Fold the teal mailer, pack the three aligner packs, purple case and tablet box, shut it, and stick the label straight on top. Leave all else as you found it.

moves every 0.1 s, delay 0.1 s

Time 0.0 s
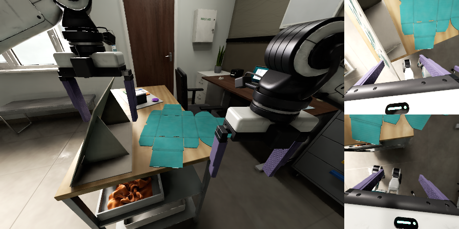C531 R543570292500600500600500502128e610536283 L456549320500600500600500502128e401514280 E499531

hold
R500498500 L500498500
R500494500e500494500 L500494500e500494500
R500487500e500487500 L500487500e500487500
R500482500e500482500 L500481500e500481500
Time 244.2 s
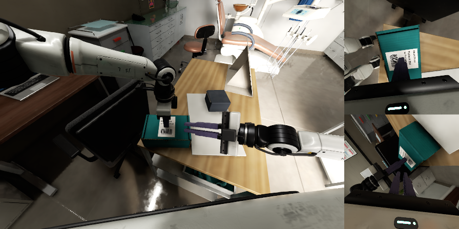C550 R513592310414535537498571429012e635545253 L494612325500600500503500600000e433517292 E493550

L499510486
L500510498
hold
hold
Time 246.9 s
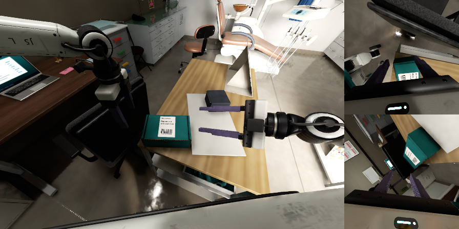C550 R525579310414535537498571429060e639534239 L456592322500600500503500600091e400506276 E493550

done
